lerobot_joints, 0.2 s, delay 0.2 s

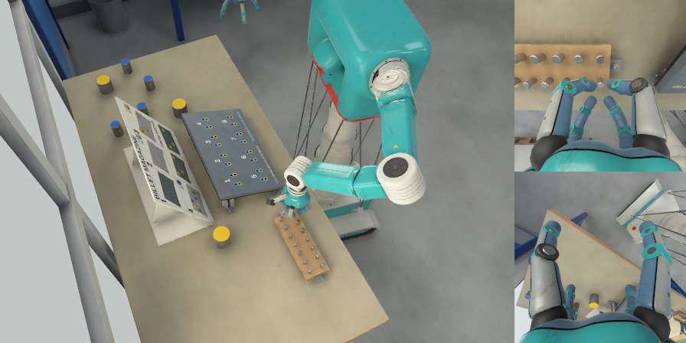R joints 57 101 -56 130 100 -81 -45, 322 -399 215, 0 0 -100, 0 100 0, 126, tips 0 -73 123, 72 0 123, 0 72 123, -72 0 123. L joints 68 88 -94 122 -99 59 15, 342 400 72, 0 0 -100, 82 -58 0, 25, tips 0 22 122, 17 0 122, 0 -17 122, -17 0 122. Torso joints 512. Base. Camera 624 999 1303, -14 -52 -84, -97 26 0
{"right_j1.pos": 56.8, "right_j2.pos": 100.5, "right_j3.pos": -55.7, "right_j4.pos": 129.7, "right_j5.pos": 99.9, "right_j6.pos": -80.7, "right_j7.pos": -45.4, "right_grip.pos": 100, "right_thumb_x.pos": 0.0, "right_thumb_y.pos": -72.6, "right_thumb_z.pos": 123.2, "right_index_x.pos": 72.4, "right_index_y.pos": 0.0, "right_index_z.pos": 123.3, "right_middle_x.pos": 0.0, "right_middle_y.pos": 72.4, "right_middle_z.pos": 123.3, "right_ring_x.pos": -72.4, "right_ring_y.pos": 0.0, "right_ring_z.pos": 123.3, "left_j1.pos": 68.2, "left_j2.pos": 88.2, "left_j3.pos": -94.2, "left_j4.pos": 121.8, "left_j5.pos": -99.1, "left_j6.pos": 59.1, "left_j7.pos": 14.6, "left_grip.pos": 20, "left_thumb_x.pos": 0.0, "left_thumb_y.pos": 21.9, "left_thumb_z.pos": 122.0, "left_index_x.pos": 17.0, "left_index_y.pos": 0.0, "left_index_z.pos": 121.9, "left_middle_x.pos": 0.0, "left_middle_y.pos": -16.9, "left_middle_z.pos": 121.6, "left_ring_x.pos": -16.9, "left_ring_y.pos": 0.0, "left_ring_z.pos": 121.6, "t1.pos": 511.9, "forward.pos": 0.0, "left.pos": 0.0, "turn_left.pos": 0.0}

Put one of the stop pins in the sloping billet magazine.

{"right_j1.pos": 56.9, "right_j2.pos": 100.4, "right_j3.pos": -55.7, "right_j4.pos": 129.8, "right_j5.pos": 99.8, "right_j6.pos": -80.9, "right_j7.pos": -45.1, "right_grip.pos": 100, "right_thumb_x.pos": 0.0, "right_thumb_y.pos": -72.5, "right_thumb_z.pos": 123.2, "right_index_x.pos": 72.3, "right_index_y.pos": 0.0, "right_index_z.pos": 123.3, "right_middle_x.pos": 0.0, "right_middle_y.pos": 72.3, "right_middle_z.pos": 123.3, "right_ring_x.pos": -72.3, "right_ring_y.pos": 0.0, "right_ring_z.pos": 123.3, "left_j1.pos": 68.1, "left_j2.pos": 87.9, "left_j3.pos": -94.2, "left_j4.pos": 121.6, "left_j5.pos": -99.2, "left_j6.pos": 59.1, "left_j7.pos": 14.7, "left_grip.pos": 24, "left_thumb_x.pos": 0.0, "left_thumb_y.pos": 22.5, "left_thumb_z.pos": 122.8, "left_index_x.pos": 22.0, "left_index_y.pos": 0.0, "left_index_z.pos": 122.9, "left_middle_x.pos": 0.0, "left_middle_y.pos": -21.9, "left_middle_z.pos": 122.6, "left_ring_x.pos": -21.9, "left_ring_y.pos": 0.0, "left_ring_z.pos": 122.6, "t1.pos": 511.9, "forward.pos": 0.0, "left.pos": 0.0, "turn_left.pos": 0.0}
